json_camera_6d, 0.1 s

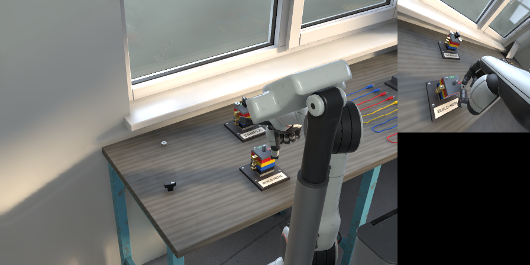R 252 64 1671, 3 79 62, 23 -60 76, 3, tips 22 49 154, 27 82 157, 9 63 98, -14 59 89, -30 58 79. Base. Camera 1128, 0 -81 -59
{"arm": {"position": [0.252, 0.064, 1.671], "rotation": [-0.972, -0.125, 0.200, 0.234, -0.604, 0.762], "gripper": 0.003, "thumb": [0.022, 0.049, 0.154], "index": [0.027, 0.082, 0.157], "middle": [0.009, 0.063, 0.098], "ring": [-0.014, 0.059, 0.089], "little": [-0.030, 0.058, 0.079]}, "base": [0.000, 0.000, 0.000]}

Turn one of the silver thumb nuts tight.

{"arm": {"position": [0.251, 0.063, 1.671], "rotation": [-0.972, -0.124, 0.199, 0.233, -0.605, 0.761], "gripper": 0.000, "thumb": [0.026, 0.048, 0.154], "index": [0.025, 0.082, 0.157], "middle": [0.009, 0.063, 0.098], "ring": [-0.014, 0.059, 0.089], "little": [-0.030, 0.058, 0.079]}, "base": [0.000, 0.000, 0.000]}
